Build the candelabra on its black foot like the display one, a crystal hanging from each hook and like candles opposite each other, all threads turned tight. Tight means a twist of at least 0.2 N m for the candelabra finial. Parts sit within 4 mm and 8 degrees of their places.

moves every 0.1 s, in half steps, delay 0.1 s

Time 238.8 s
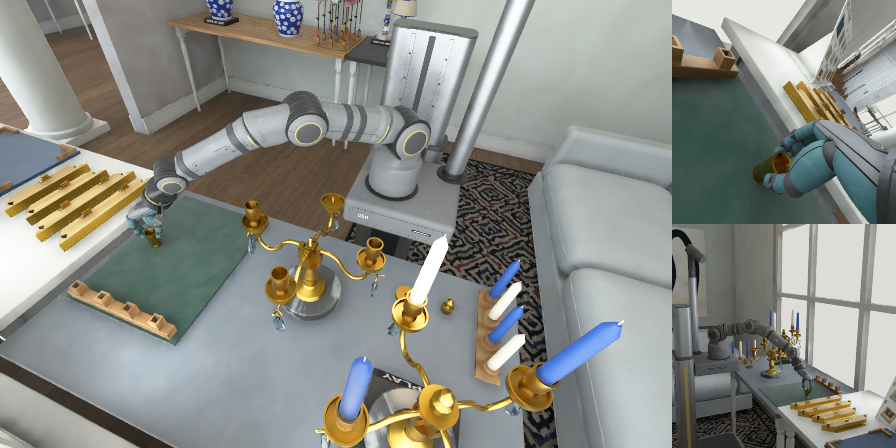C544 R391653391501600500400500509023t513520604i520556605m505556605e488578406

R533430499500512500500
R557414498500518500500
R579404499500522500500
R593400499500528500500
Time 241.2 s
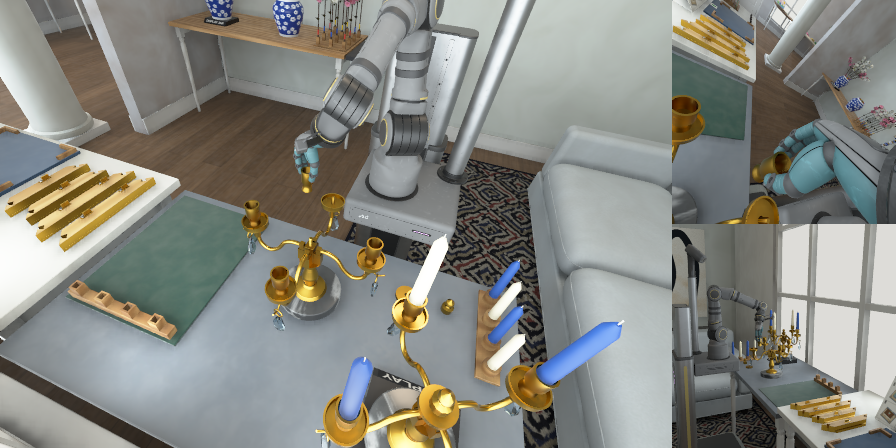C544 R494598389499600496451503587023t513520604i520556605m506556606e542529437

R559520500502512498500
R531514498
hold
Rt502512497i500495499
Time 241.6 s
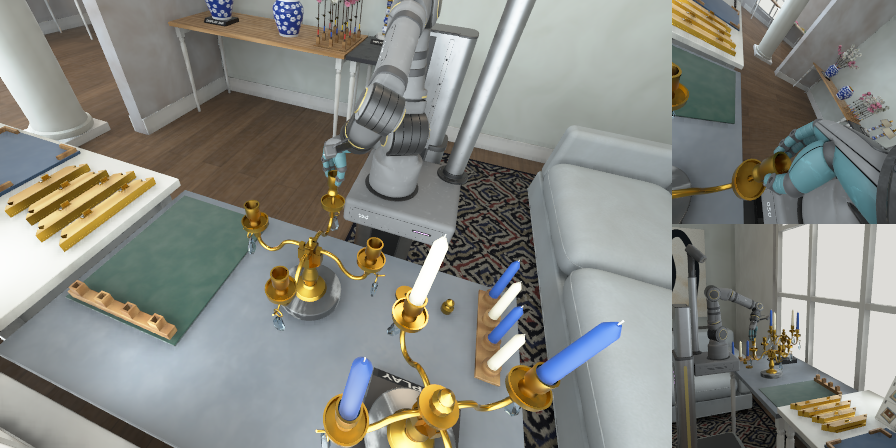C544 R506600389499600497458502591023t513520604i520556605m506556606e542530439

hold
hold
R496506499501500496500
R494512499501500494500
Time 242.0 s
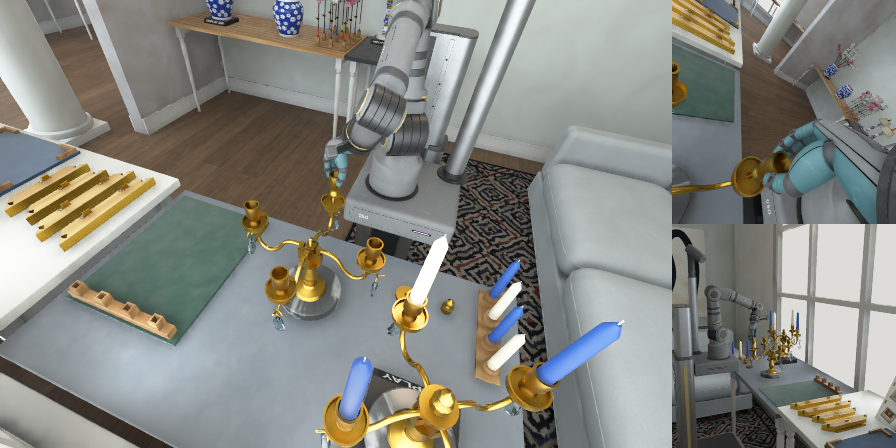C544 R506600389499600497458502591023t514520604i520556605m506556606e542530439

R492518497503500492500
R494522497
R496526497
R498528498500500500500
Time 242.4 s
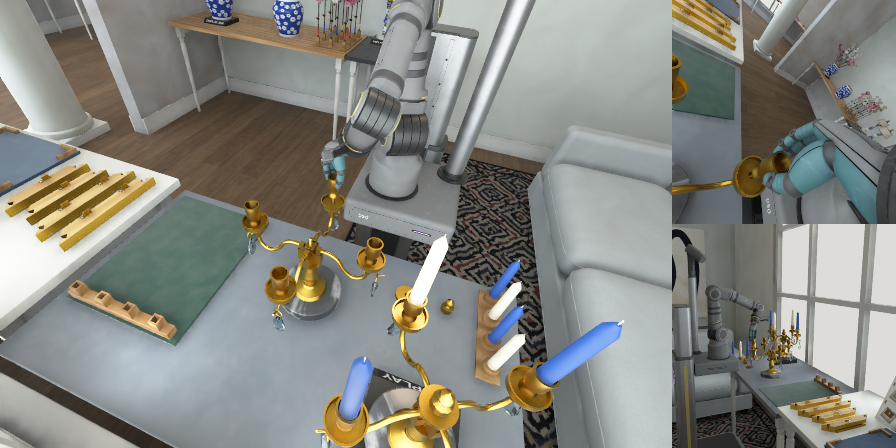C544 R506602389503600498458503591023t514520604i521556605m506556606e542529437

R498530498
R498528498
R500522498
hold
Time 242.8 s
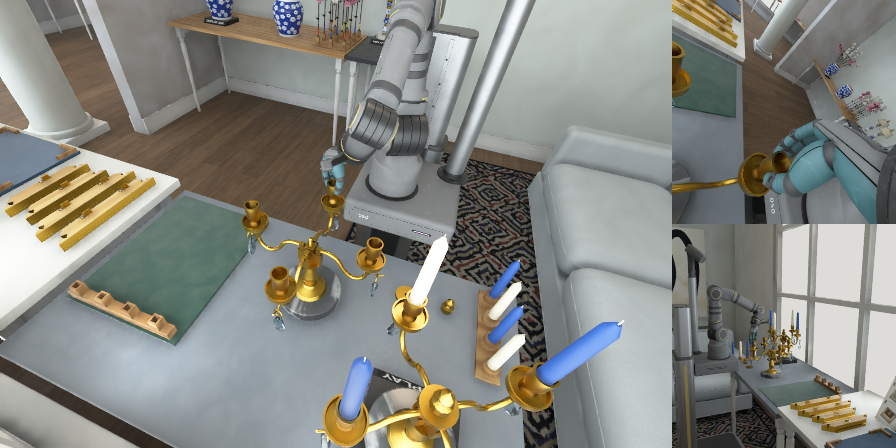C544 R505606389503600498458502591023t514520604i521556605m506556606e542529434

hold
R498504500
hold
hold
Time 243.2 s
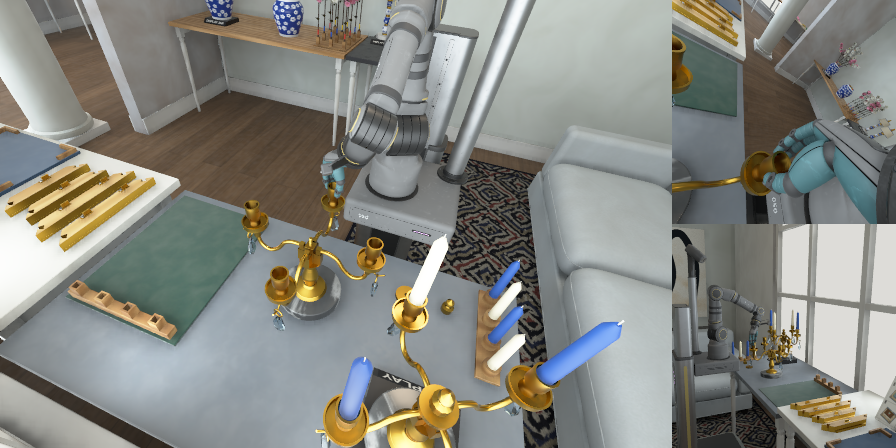C544 R506608389502600498458503591023t514520604i521556605m506556606e542529434

Rt500512497m499493497
Rt500509498i499496499m499495498
Rt500503500i500499500m500498500
Rt500499500i500501500m501501500
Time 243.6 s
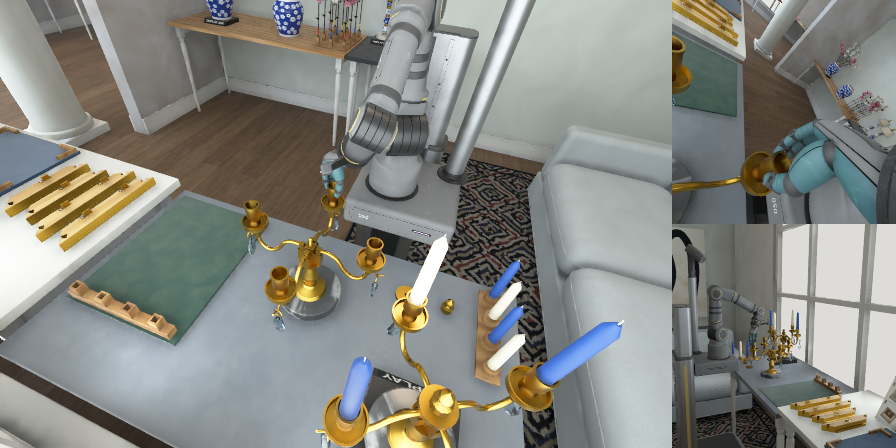C544 R506608389502600498458503591023t514520604i520556605m505556605e542529434

R498502498500502500500t500499500i500501500m501501500
Rt500499500i500502500m500502500
Rt500498500i500503500m500503500
R498500500t500495500i500507500m500507500
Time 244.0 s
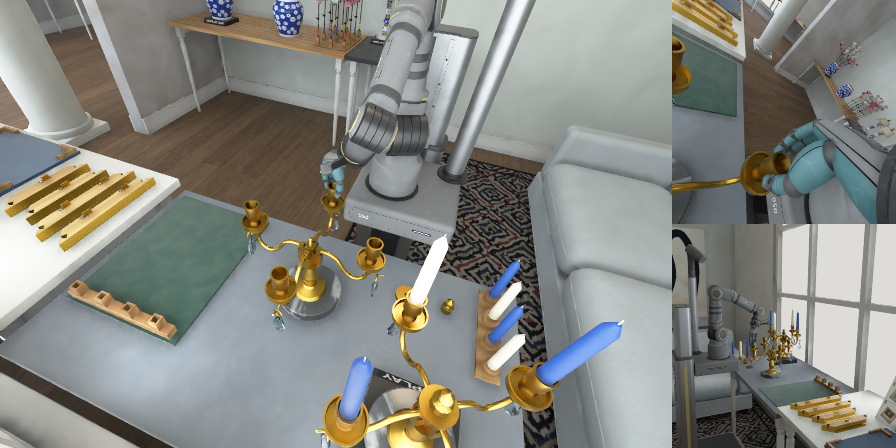C544 R506608389502600498459503591027t514518605i520558605m506558606e542529434

R498478500t500495500i500507500m500507500
R498454500500498500500t499497500
R500438500m500502499
R500440500
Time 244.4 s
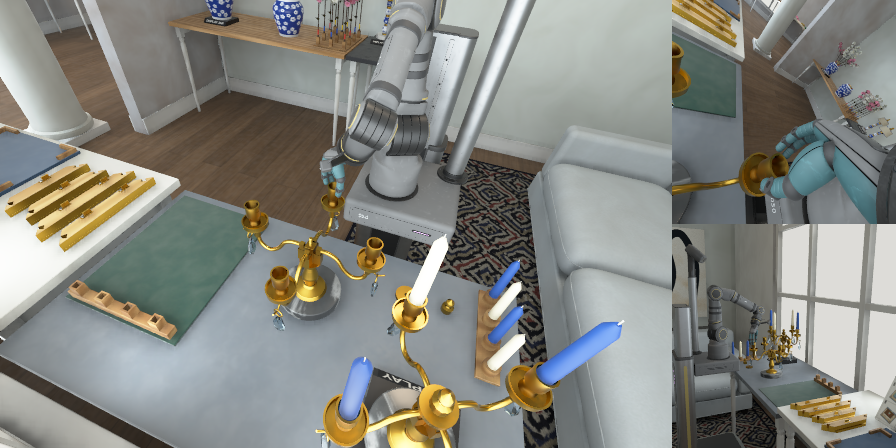C544 R505605389502600498459503591039t513514605i521565606m506565606e542529435

R500458500
hold
hold
hold
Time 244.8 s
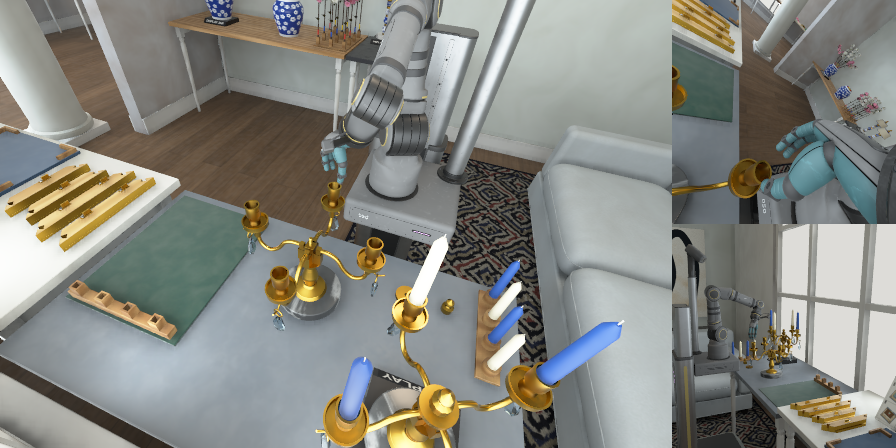C544 R506597389502600498458503591040t513513605i521565605m506566605e542529439

hold
B499499500
B496491500
B491478499
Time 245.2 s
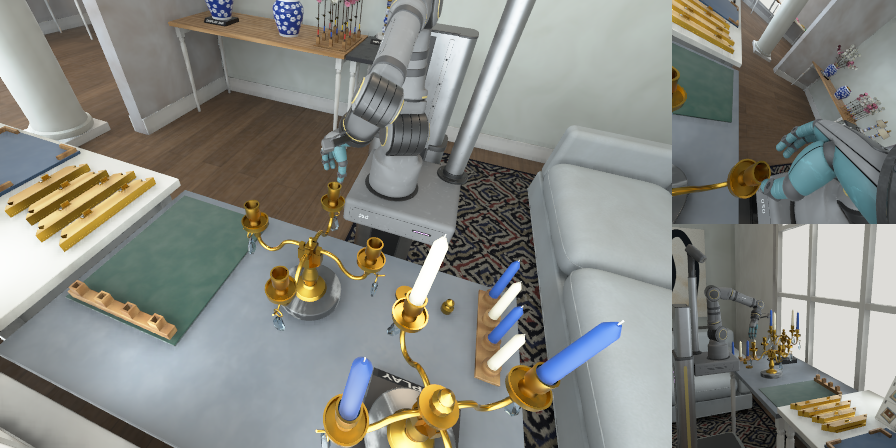C544 R505596389502600498458503591040t513513605i521565605m506566605e542529439

B487468499
B486467499
B491477499
hold
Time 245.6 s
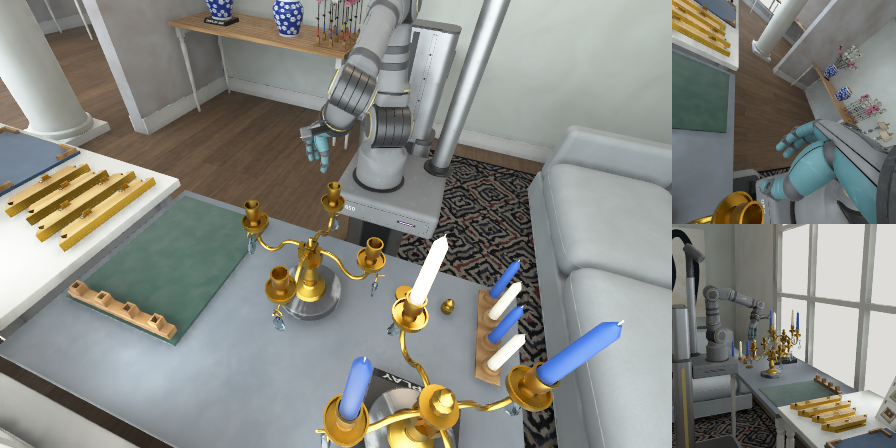C544 R496596398503600498458503591040t513513605i521565605m506566605e534529446

hold
hold
hold
hold
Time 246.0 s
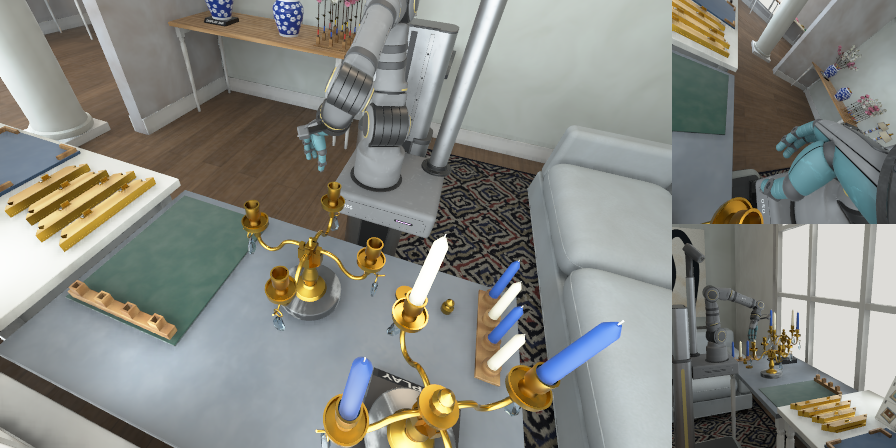C544 R495596398502600498459503591040t513513605i521565605m506566605e532529448

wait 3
R498500500e499512506
Re499524510
Re498536512
Re500542512
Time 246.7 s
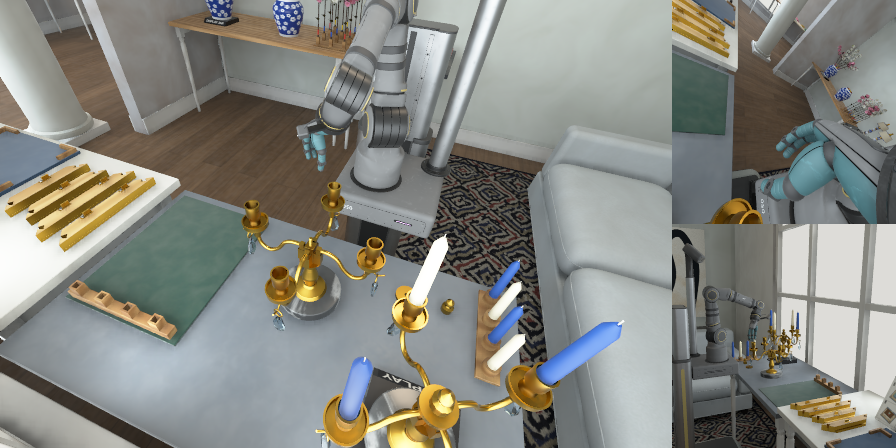C544 R495596399502600498458503591040t513513605i521565605m506566605e532531448

R498504498e501540508
Re501534506
hold
hold
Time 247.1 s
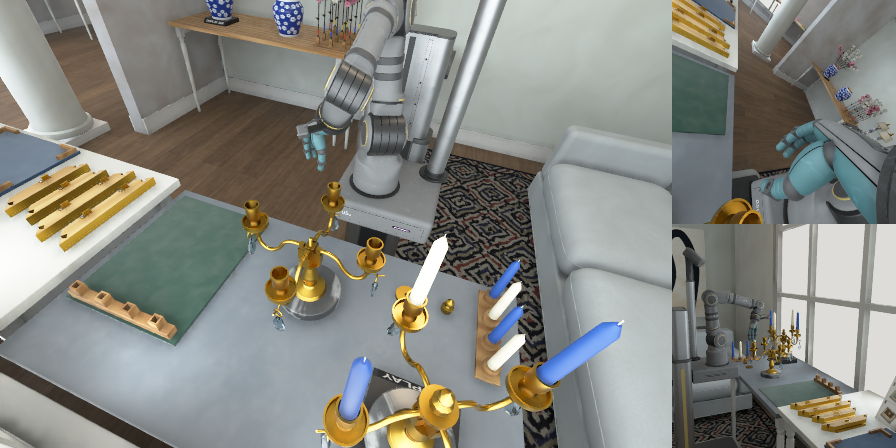C544 R495596399502600498458503591040t513513605i521565605m506566605e532537450

hold
R500504500
hold
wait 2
R520488485500496500500t500496500i499504500m500504500
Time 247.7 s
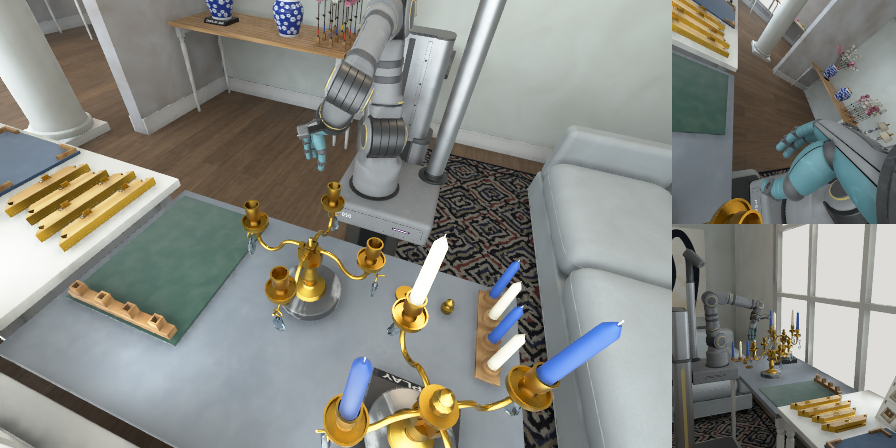C544 R495596399502600498458503591040t513513605i521565605m506566605e532538450

R545474468500492500500t500490500i499510500m500509500
R577474444500488500500t500490500i500510500m500510500
R601486430500484500500
R614506419502482500500
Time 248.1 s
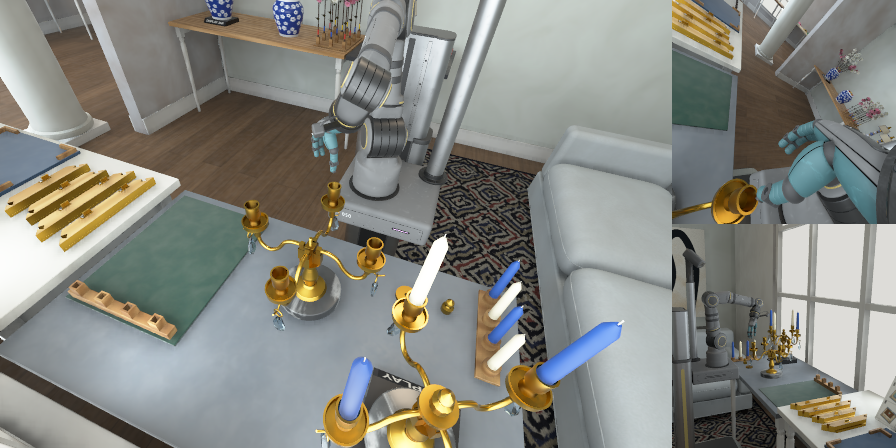C544 R502593394502600498455503589057t513505605i520575606m506575605e532538449

R619522418502480500500t500498500
R616542420502478500500
R612558423500478500500
R605576428500476500500
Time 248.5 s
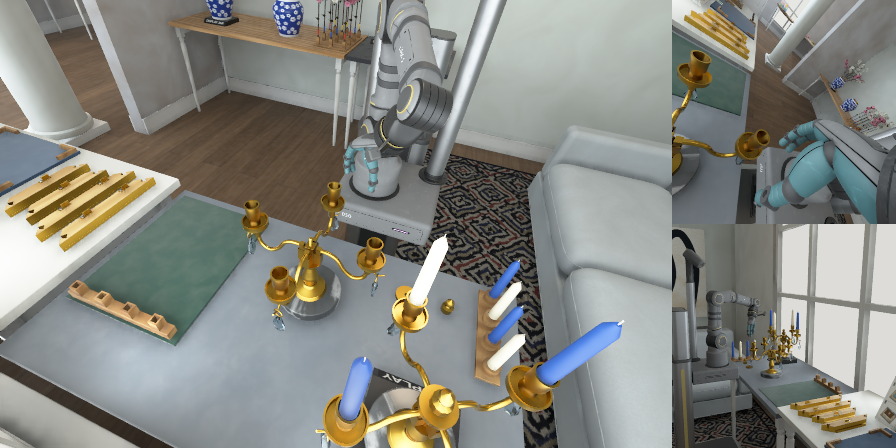C544 R521596381501600500445501584062t513502605i520576606m506576605e535537439

R598592433498476500500
R588606438498476500500
R579616445500476500500
R570624451500478500500
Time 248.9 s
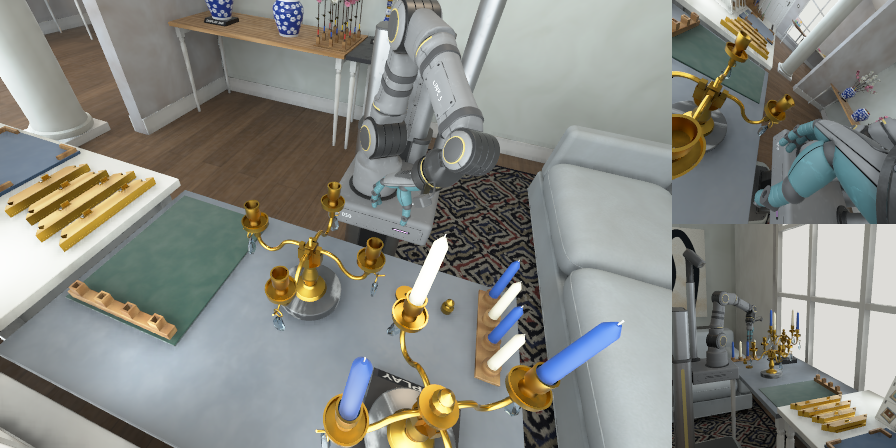C544 R536610371500600500435501576062t513502605i520576606m506576605e540538427

R565630455500478500500
R558634460498478500500
R554636463498478500500e551542424
R547638468500480500500
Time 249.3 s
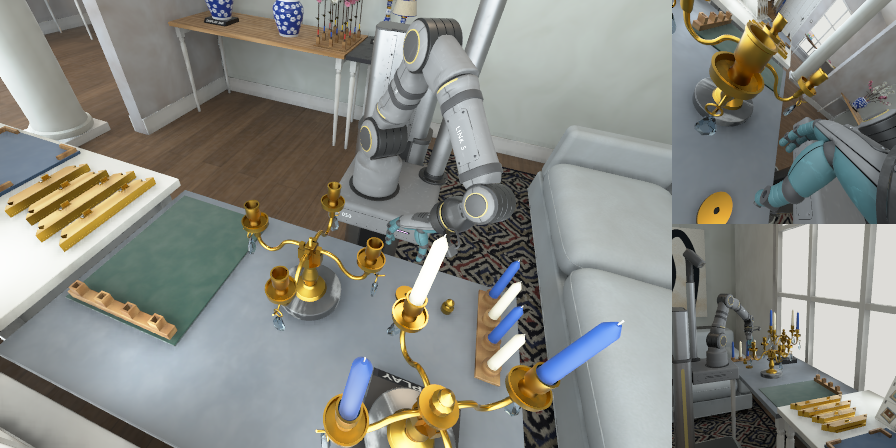C544 R547630364500600500426500567062t513502605i520576606m506576605e547542413

R540634473500482500500
R529624478500484500500
R518604486498488498500
R509572493498492498500
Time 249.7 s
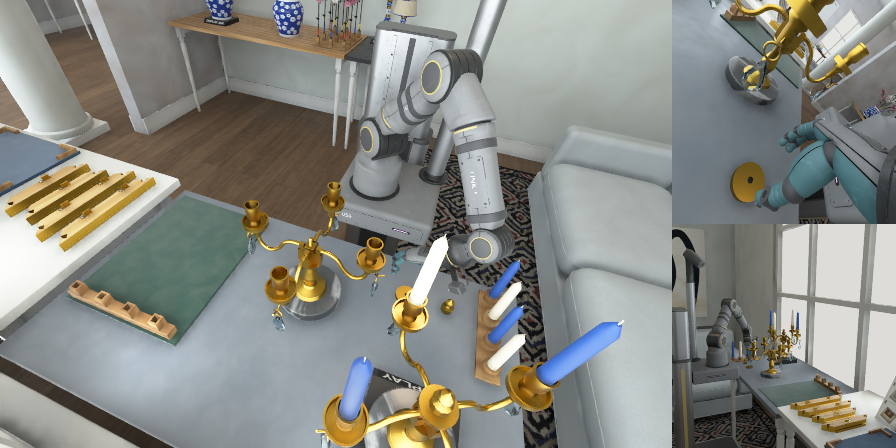C544 R553650359499600501420499560062t513502605i520576606m506576605e555551401

hold
hold
hold
hold
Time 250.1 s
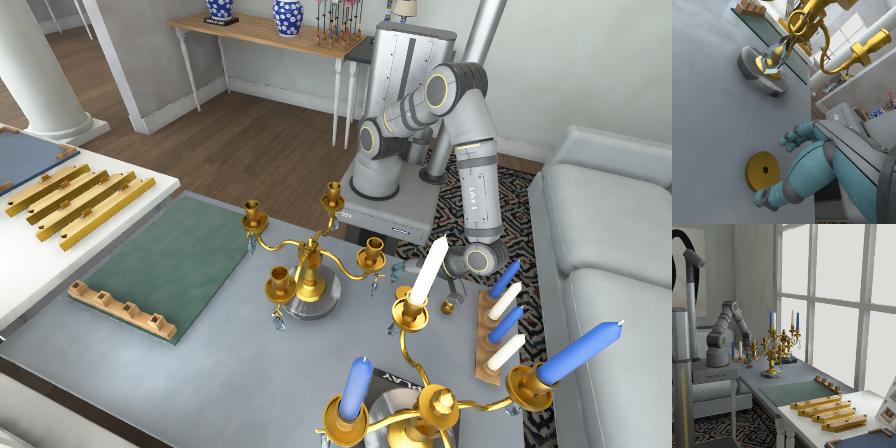C544 R554657359500600500418500558062t513502605i520576606m506576605e557555397

R498518500
R498534500
R498544500
R498542500
R498528500
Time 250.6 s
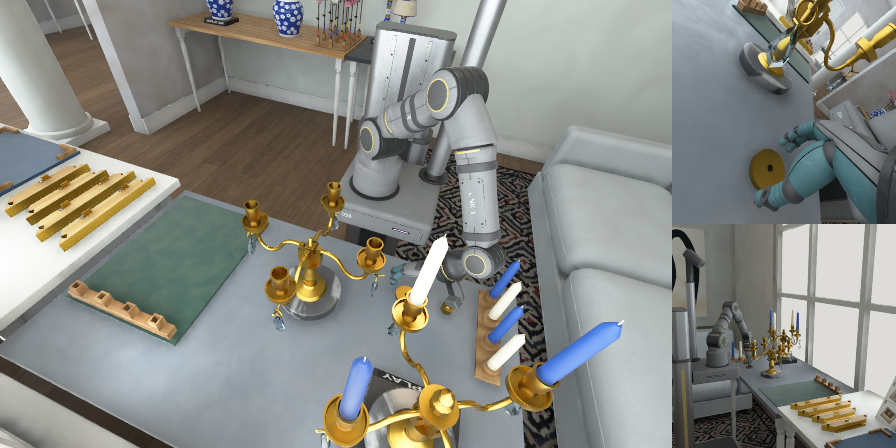C544 R554660359500600500418500558062t513502605i520576606m506576605e558557395

hold
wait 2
Rt500502500i500498500m500497500
Rt500504500i500496500m500495500
Ri500496500
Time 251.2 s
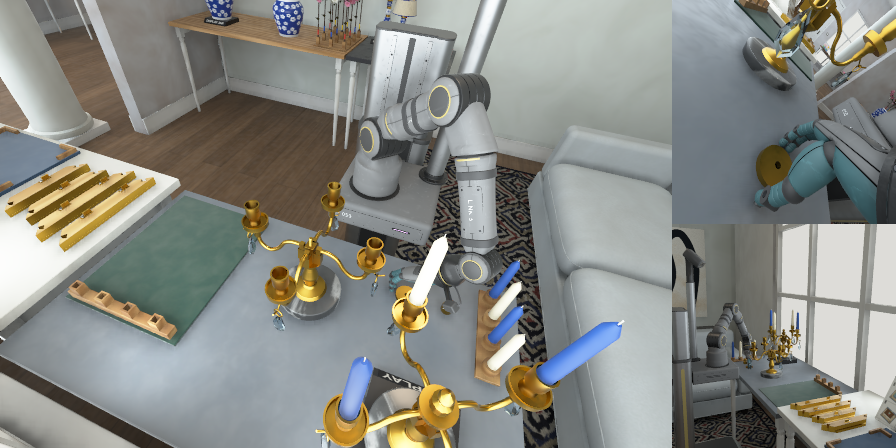C544 R554663359500600500418500558061t513502605i520576606m506576605e559558394

Rt500504500i500496500m500495501
Rt500504500i500495500m500495500
Rt500504500m500495500
Rt500504500i500495500m500495500
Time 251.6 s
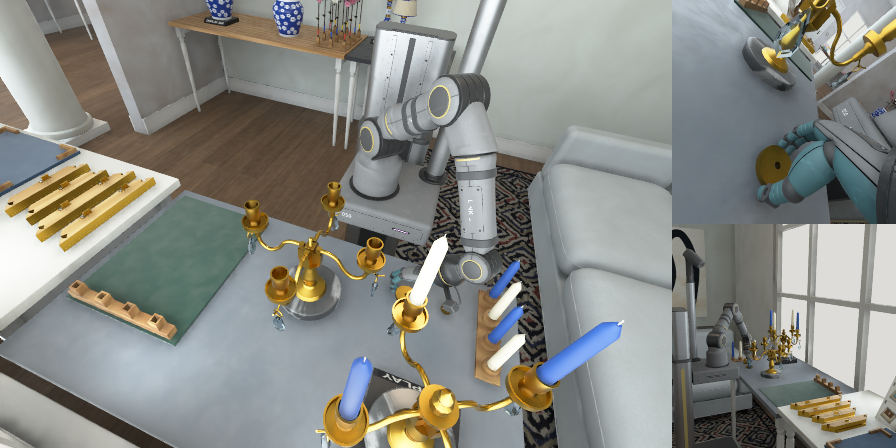C544 R554663359500600500418500558051t513507605i520570605m506571605e559558394

Rt500499500i500495500m499500500
Rt500499500i499500500
Rt500505500i499499500m500497500
R498504500t501512499i499497499m500495499
Rt501515499i500493499m500493499
Rt501513499
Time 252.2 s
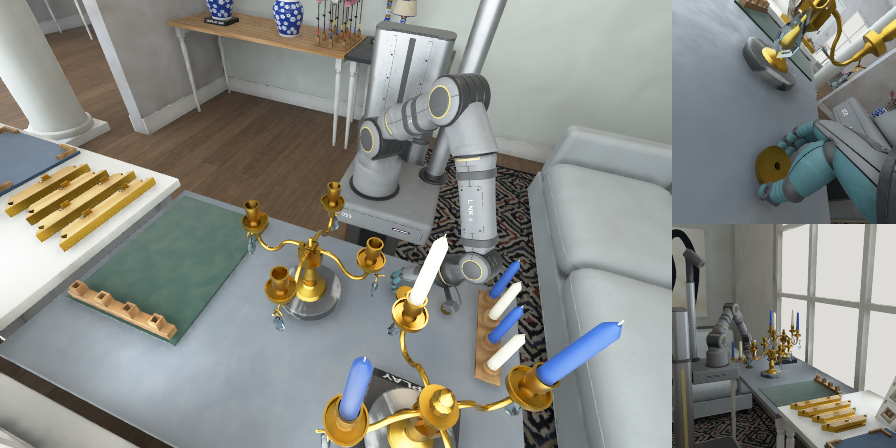C544 R554663359500600500418500558047t513509605i520568605m505568605e559558394

Rt500514498i499491499m500492498
R498500500
R496480501m500492499
R491456505500498500500m500493499
R480424515500496500500
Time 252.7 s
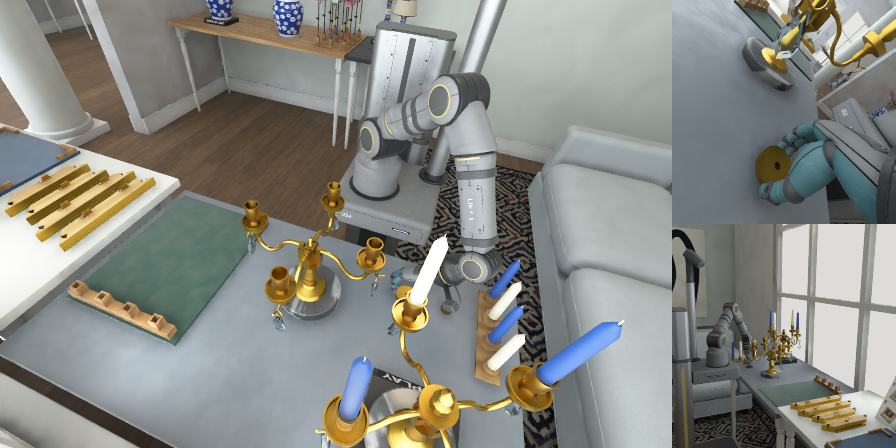C544 R554662359500600500418500558045t512509604i520567605m505567605e559558394

R468402526500494500500
R456386536500492500500
R450380541500490500500
R443378542500488500500
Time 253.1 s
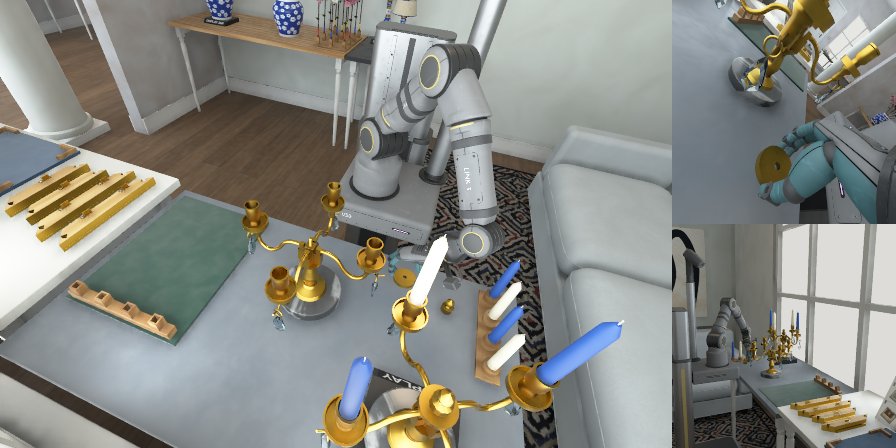C544 R549647363500600500417500555045t512509604i520567605m505567605e554549403

R438378542502488500500
R432382539502488500500
R424386538502488502500t502515499
R413394532500488502500
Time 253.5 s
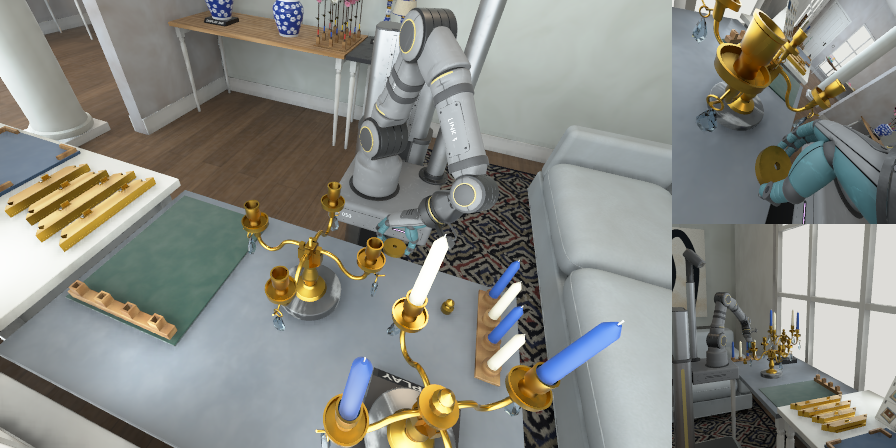C544 R540627369501600500413501549045t512509604i520567605m505567605e545540419

R402402524500488502500
R389416511502488500500
R379428497502488500500
R374444476502488500500
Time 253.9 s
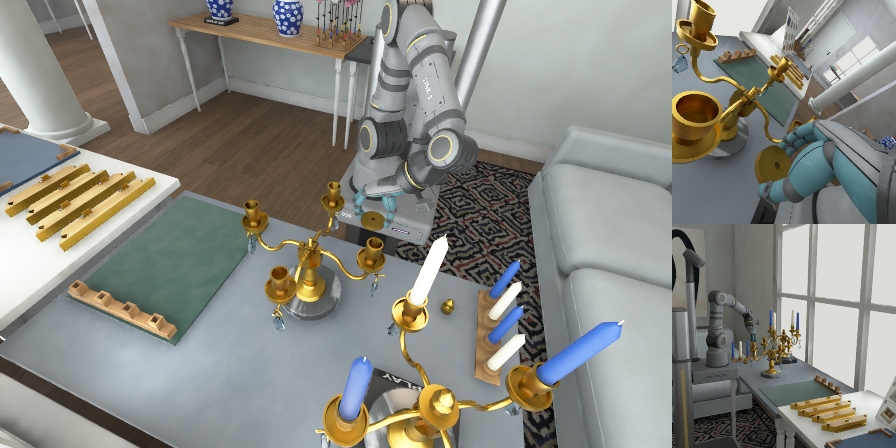C544 R524612373500600500410500543045t513509605i520567605m505567605e537537434

R370458459500488502500
R375478442500490502500
R384498433500490502500
R408524438
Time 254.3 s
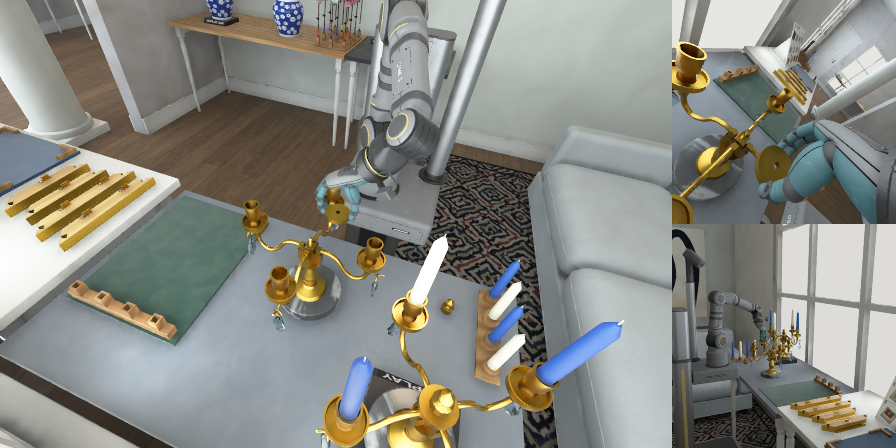C544 R505605367500600500407500538045t513509605i520567605m505567605e535537435

R434542452500494502500
R464542471
hold
R495514493498498500500
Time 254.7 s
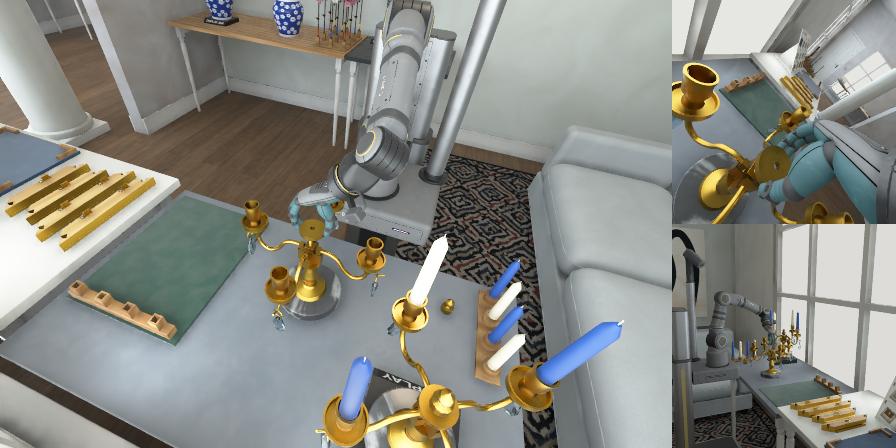C544 R495610359500600501406500535045t513509605i520567605m505567605e536538425

hold
hold
hold
R498506500
R498512500502500498500
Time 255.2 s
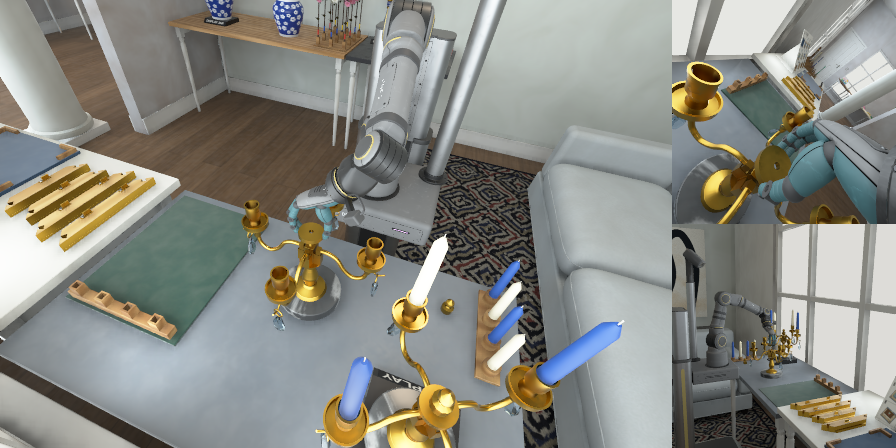C544 R494611359500600500406500535045t513509605i520567605m505567605e536538424

R496518499
R498522500t500515498i500493499
R498526500
R498530502
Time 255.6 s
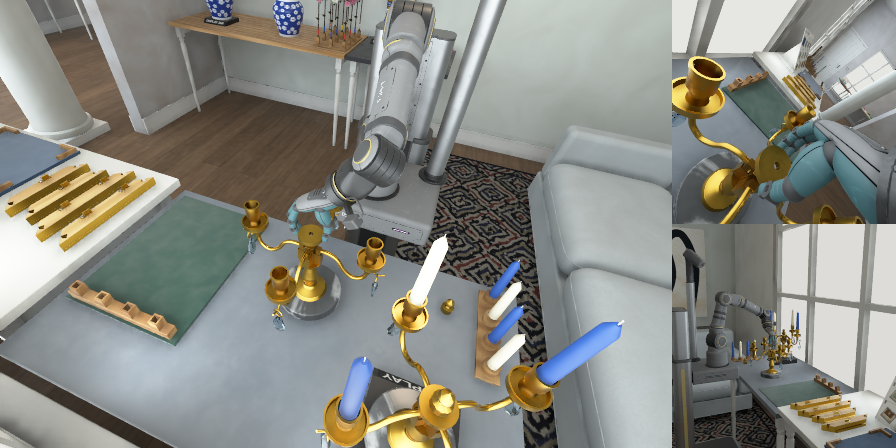C544 R494613359501600501406500535045t513509605i520567605m505567605e536538423

R498534500
R498534500
R500526500
hold
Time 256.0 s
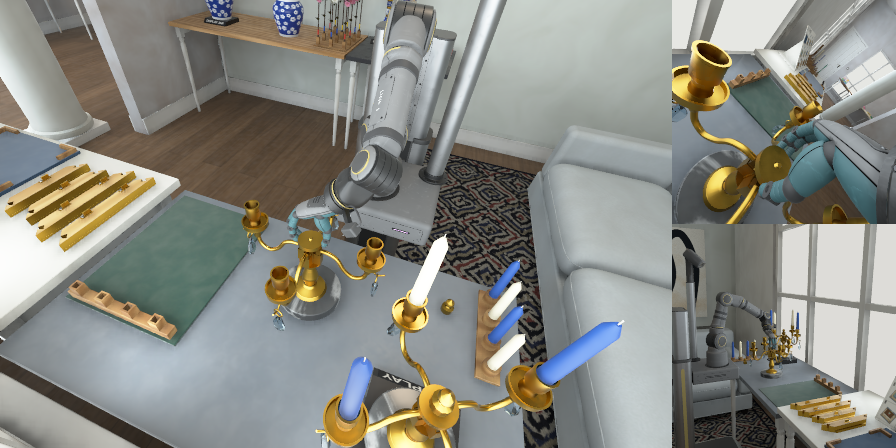C544 R494618359501600501406500535045t513509605i520567605m505567605e537539421

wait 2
Rt501511499i499494500m500495499
Rt500504500i500498500m500498500
R498502500500502500500t500499500i500501500m500501500
R498500500t500499500i500501500m500501500
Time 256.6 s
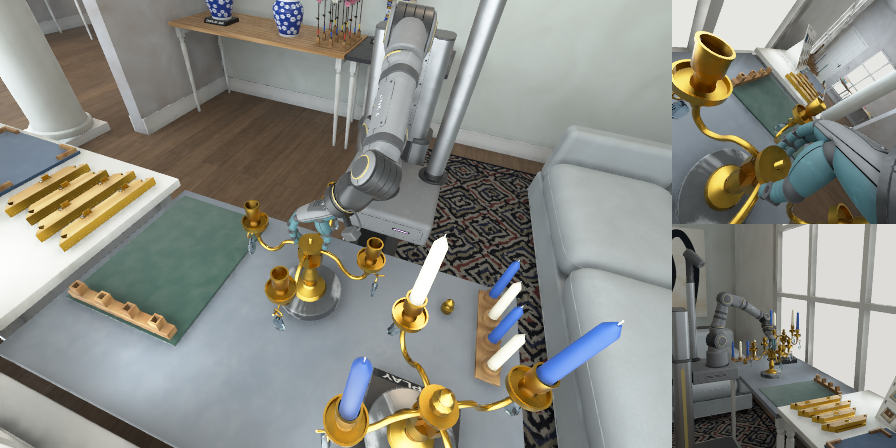C544 R494619359501600501406500535046t512508605i520567605m505567605e537539420

R498480500t500499500i500502500m500502500
R498460500500500500500t500498500i500503500m500503500
R498460500500498500500t500495500i500506500m500506500
Rt500495500i500507500m500507500
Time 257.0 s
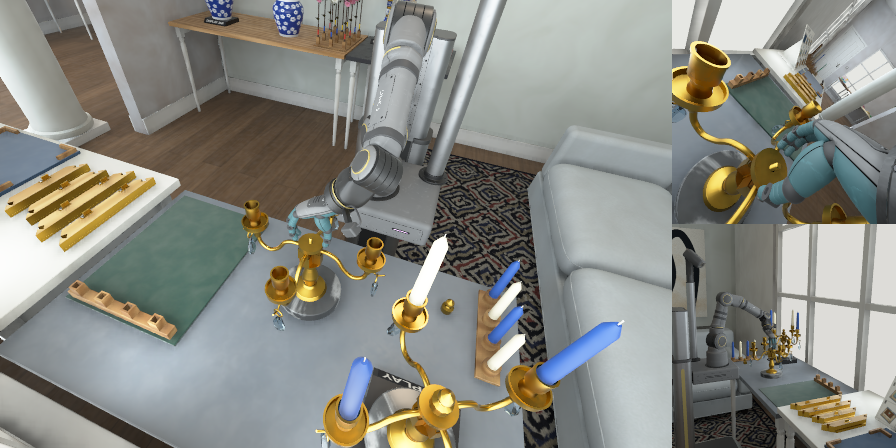C544 R494615359501600501406500535051t512506605i521570605m505570605e537539421

hold
Rt500499500
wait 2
R523488509500488500500t500505500i499494500m500494500
R550478521500474500500t500510500i499489500m500489500
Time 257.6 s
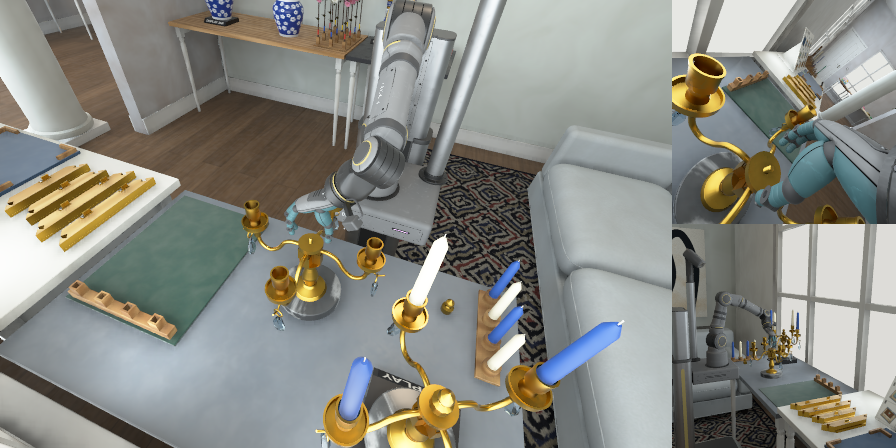C544 R494613359501600501406500535061t512502605i521576605m505576605e536538423

R576476533500462500500t500511500
R591484539500454500500t500505500i500498500m500498500
R598494538500452500500t500499500i500499500m500498500
R598500532500450500500t500499500m500499500
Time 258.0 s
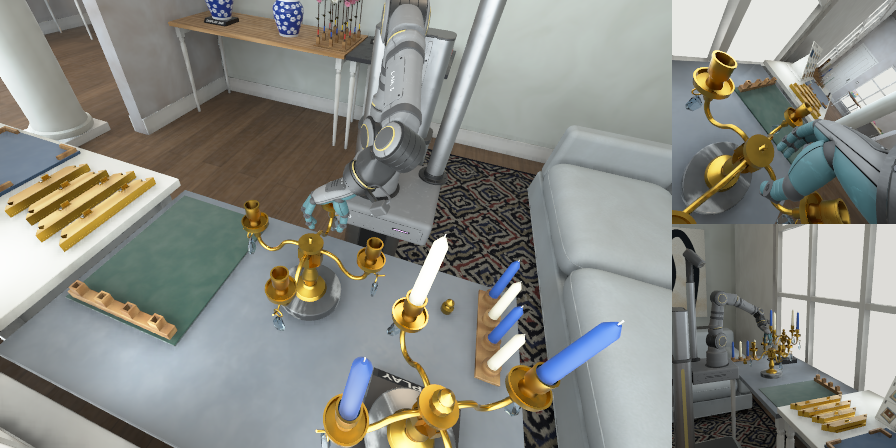C544 R504610363500600501402500519042t512512605i520566605m505566605e536537434

R597506526500450500500t501507499i500495499m500495499
R594510519502450498500t500502500i500498500m500499500
R591512513502450498500t500503500i500498500m500498500
R590514509500450498500t500499500i500501500m500501500e480506529
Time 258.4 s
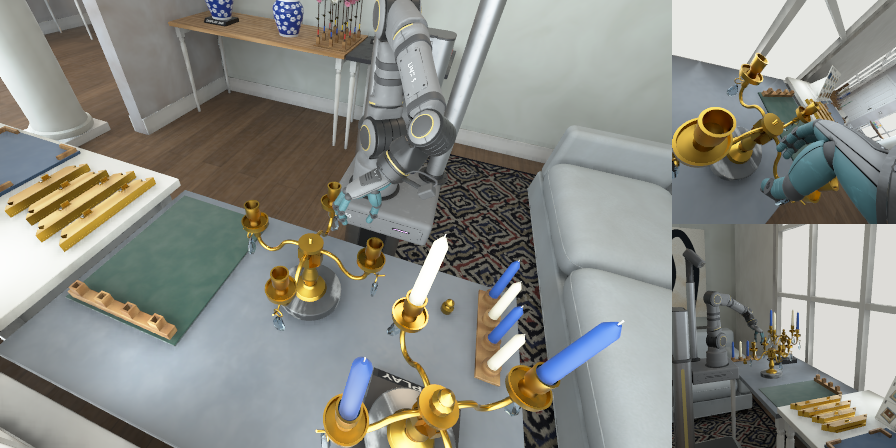C544 R519610368499600501400499492037t513514604i520564605m505564605e533537445

R589516502500450498500e481506520
R587520498500450498500m500501500
R584524492500450500500
R583528487500450500500
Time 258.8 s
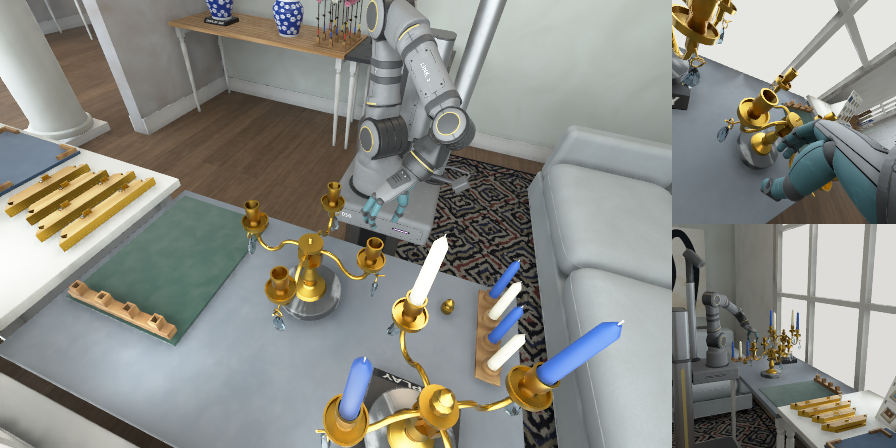C544 R533612369500600501406500465038t513514604i520564605m505565605e531538448

R579532483500450500500
R578536479500450498500
R574540476500450498500
R571544472500450498500
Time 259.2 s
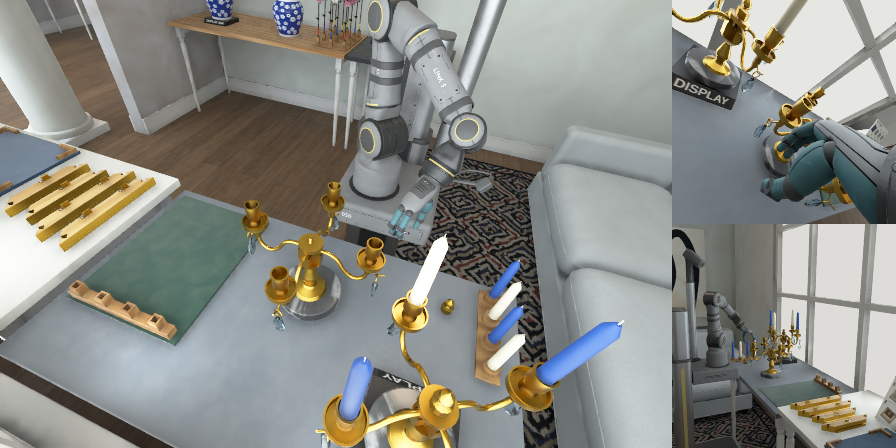C544 R546616367499600501419500441038t513514604i520565605m505565605e532537446

R569550469500450498500
R567554467500450498500
R566558465498450498500
R564562463498450498500
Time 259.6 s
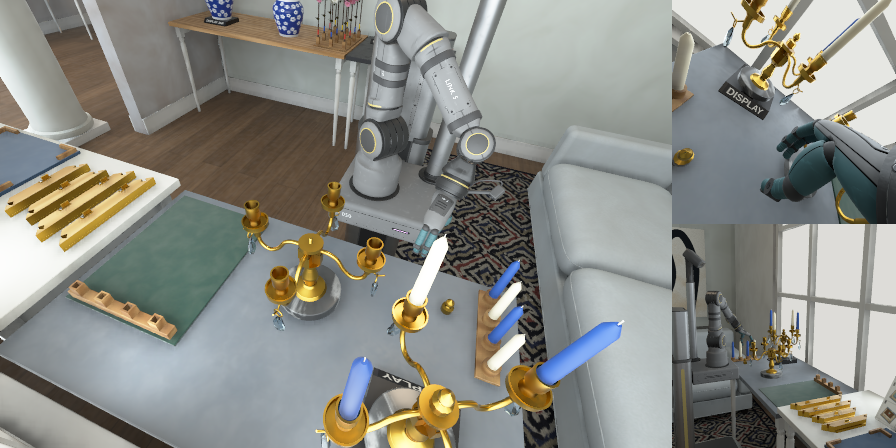C544 R558623362499600501438500422038t513514604i520565605m505565605e535537440

R562568462498450498500
R560574460500450498500
R558582460500450498500
R554588459500450498500
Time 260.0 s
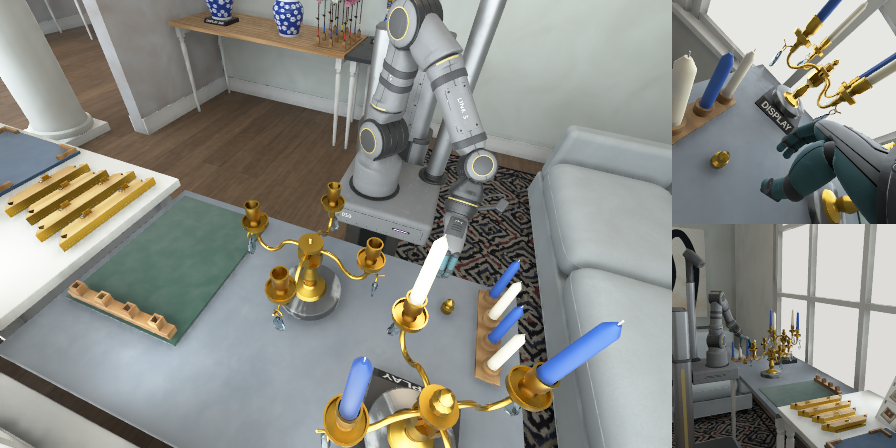C544 R568633356499600500461500408038t513514604i520565605m505565605e542537431

R543590466498456498500
R532586474498464498500
R518564486500476500500
R507538493
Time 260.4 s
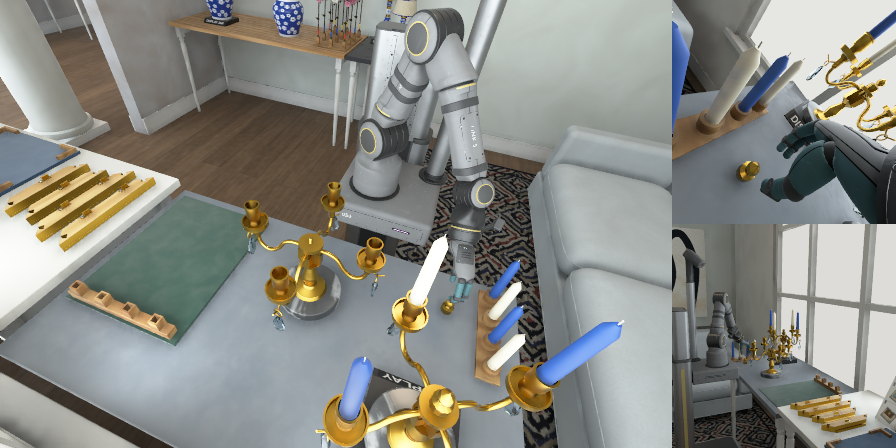C544 R576646351500600500485500401038t513514604i520565605m505565605e549540419

hold
hold
hold
hold
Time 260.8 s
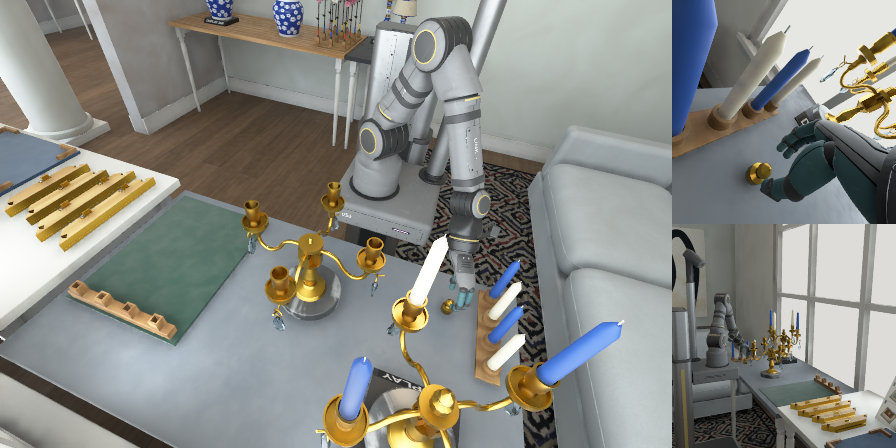C544 R577650350499600501491500400038t513514604i520565605m505565605e552542416

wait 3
R496506501
hold
hold
R498504500
hold
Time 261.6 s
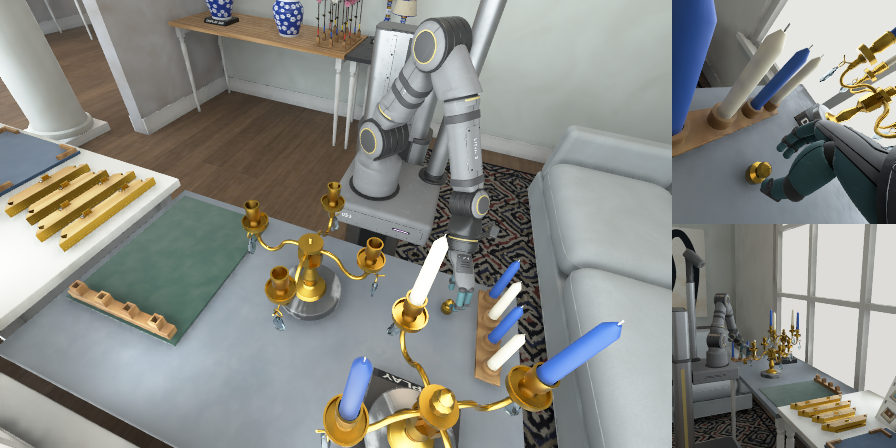C544 R577650350499600500491500400038t513514604i520565605m505565605e552542416

hold
R500524500498500498500
R500546500
R500562500
R498564500e529524466
R498554500e524522471
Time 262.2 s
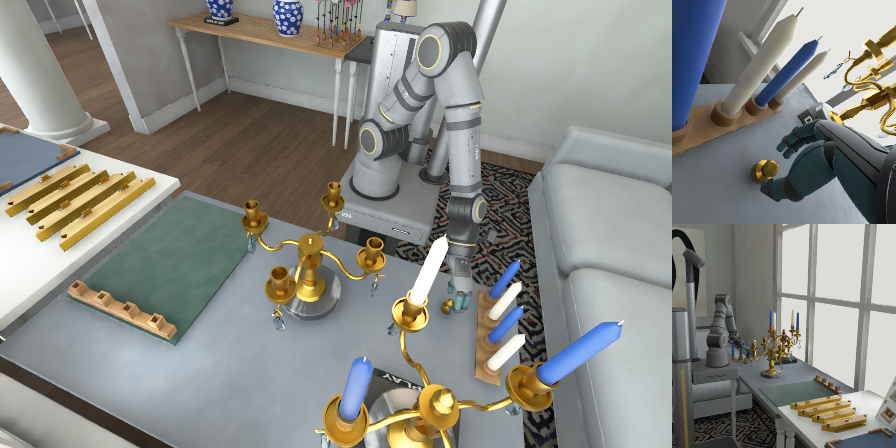C544 R577655350500600500491500400038t513514604i520565605m505565605e554544413

R498544500500500498500e519516478
R498530500
hold
hold
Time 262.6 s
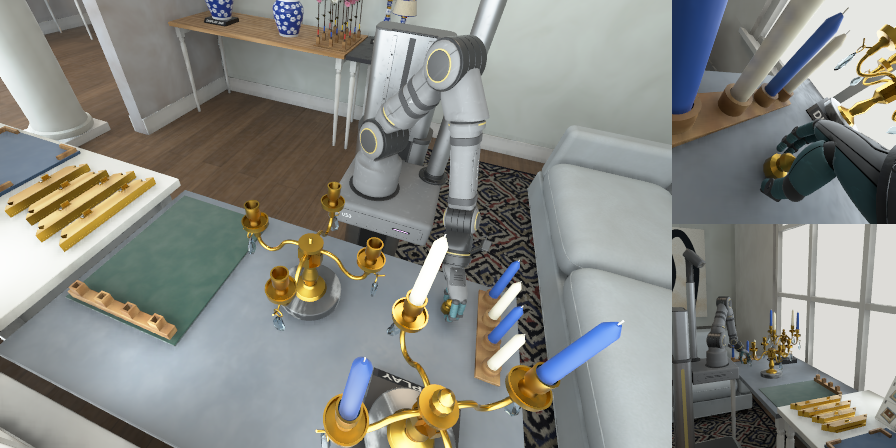C544 R577662350500600500491500400038t513514604i520565605m505565605e558547408

hold
hold
Rt500503500i500498500m500498500
Rt500505500i500496500m500495500
Rt500505500
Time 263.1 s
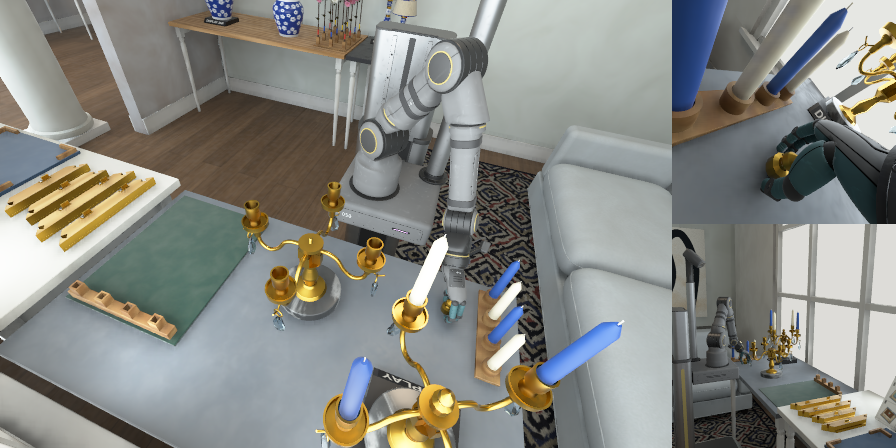C544 R577663350501600500491500400036t513515604i520564605m505564605e558548407

Rt500504500i500496500m500495500
Rt500504500i500496500m500495500
Rt500504500i500496500m500495500
Rt500504500i500496500m500495500
